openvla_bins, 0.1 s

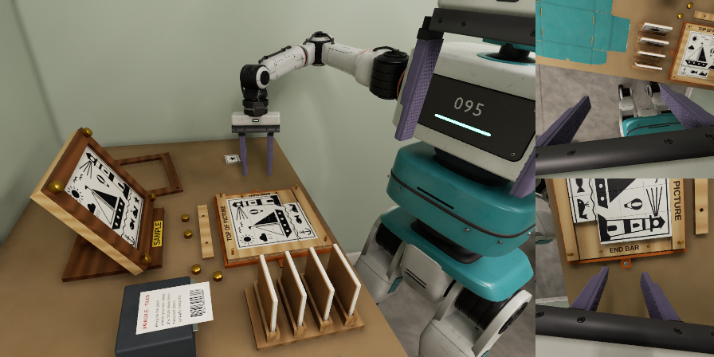R -30 -23 910, 1 92 40, -100 0 2, 59. L 212 -29 353, -5 84 53, -52 -48 71, 128. Base. Camera 1391, 5 -84 -53

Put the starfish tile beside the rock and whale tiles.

119 119 141 132 142 129 118 128 128 128 128 128 128 255 128 128 128
